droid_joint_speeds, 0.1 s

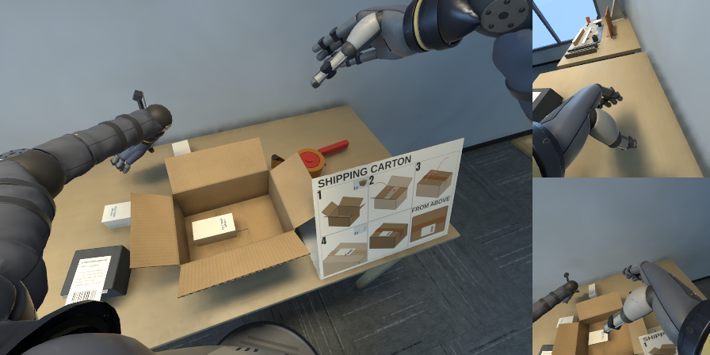R joints 76 32 -47 114 -111 78 -90, 512 9 496, -8 74 -66, 100 3 -9, 96, tips 15 -12 123, 21 106 124, 4 106 125, -13 107 122, -28 104 102. L joints 60 46 -77 59 40 -95 159, 568 544 100, 29 28 -91, 69 -72 0, 82, tips 15 1 125, 21 -95 126, 4 -95 125, -13 -96 122, -28 -95 107. Torso joints 749. Base. Head 12 53. Camera 124 16 693, 59 12 -80, 20 -98 0

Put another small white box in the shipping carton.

[0.00, -0.01, -0.01, -0.01, 0.00, 0.00, 0.00, 0.00, 0.000, 0.000, 0.000, 0.000, 0.000, 0.000, 0.000, 0.000, 0.000, 0.000, 0.000, 0.000, 0.000, 0.000, 0.000, 0.00, -0.01, 0.00, -0.02, 0.00, 0.01, -0.01, 0.15, 0.000, 0.000, 0.000, 0.000, 0.000, 0.000, 0.000, 0.000, 0.000, 0.000, 0.000, 0.000, 0.000, 0.000, 0.000, 0.000, 0.000, 0.000, -0.47, 0.00, 0.00]
